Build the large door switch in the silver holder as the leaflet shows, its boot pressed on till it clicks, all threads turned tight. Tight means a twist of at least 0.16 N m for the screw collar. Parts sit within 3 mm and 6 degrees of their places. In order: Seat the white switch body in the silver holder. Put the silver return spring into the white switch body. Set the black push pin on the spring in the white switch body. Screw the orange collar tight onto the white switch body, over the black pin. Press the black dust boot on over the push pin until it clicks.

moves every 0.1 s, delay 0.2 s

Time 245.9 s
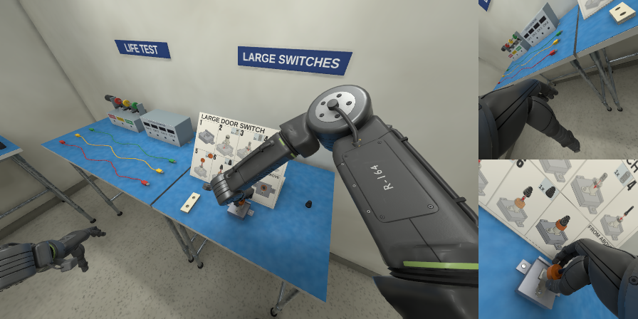C541 R500628339500600499542501591030t512518605i520559606m505560605r492535548l482535543e544535311 L387633297500600500517499402081t513510603i518411604m503410605r489410602l476412586e370545215 E490540

R500501498500434500500i500501500r500500501l500500501e583536490
R500500499501434501500r500499503e572530485
R500501498501438501500t500501500l500498504e552517485
R499501497500444501500r500499506l500499503e526500490
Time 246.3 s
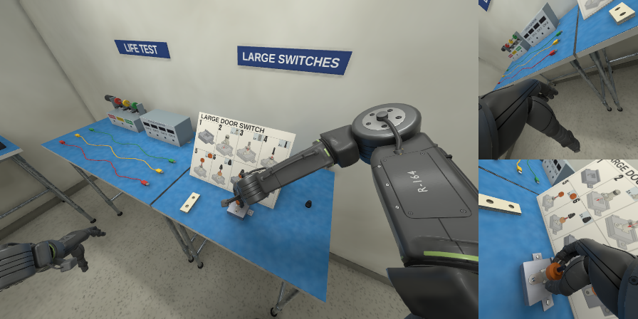C541 R499628338501600498465502594033t512516605i520561606m505562605r492535548l482535543e567543311 L387633297500600499517499402081t513510603i518411604m503410605r489410602l476412586e369544215 E490540

R498502493499450501500l501499505
R497500495499457502500e492477499
R497498500501464502500e498495500
R498499502502469502500m501499500
